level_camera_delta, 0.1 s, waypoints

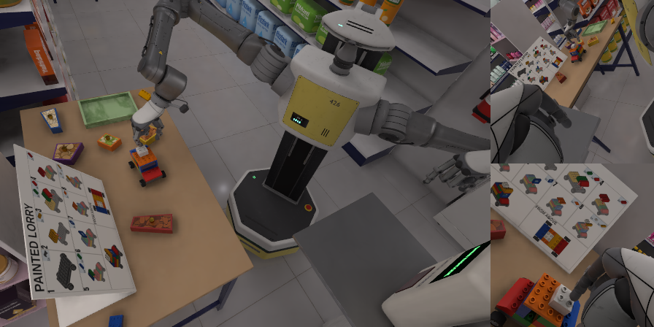R -226 728 645, 0 100 0, -80 0 -60, 28, tips 14 20 134, 16 82 135, 7 47 80, -11 43 71. L 622 488 397, 1 100 0, 100 -1 -9, 55, tips 11 -2 134, 16 -100 136, 7 -47 80, -11 -44 71. Base. Camera 867, 13 77 62, 99 -16 0

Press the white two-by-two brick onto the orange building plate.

R500517499500499500501t500500500i500500500m500500499r500500499 L500500500500500500499t500499500i500501500m500500500r500500499 B500501500
